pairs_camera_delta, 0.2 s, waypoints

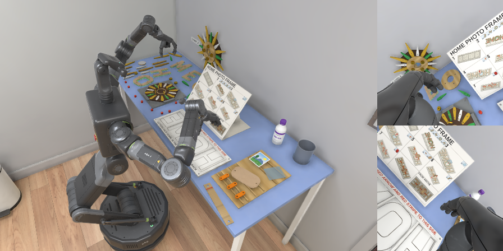R 89 12 1283, -1 75 66, 70 -47 54, 96, tips 15 -12 123, 21 106 124, 4 106 125, -13 107 122, -28 104 102. L -126 -441 1538, 0 75 66, -83 36 -42, 72, tips 15 -3 124, 24 -88 126, 6 -91 125, -10 -40 66, -21 -39 60. Base. Camera 1068, 0 -75 -66

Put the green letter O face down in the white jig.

R: position x=+0 y=+0 z=+0 thumb thumb_x=+0 thumb_y=+0 thumb_z=+0 ring ring_x=+0 ring_y=+0 ring_z=+0 | L: position x=-38 y=+8 z=+76 rotation rx=+1.1 ry=-13.5 rz=-12.3 grip=-29 thumb thumb_x=+0 thumb_y=-14 thumb_z=+0 index index_x=+0 index_y=+12 index_z=+0 middle middle_x=+0 middle_y=+16 middle_z=+0 ring ring_x=+0 ring_y=+0 ring_z=+0 little little_x=+0 little_y=+0 little_z=+1
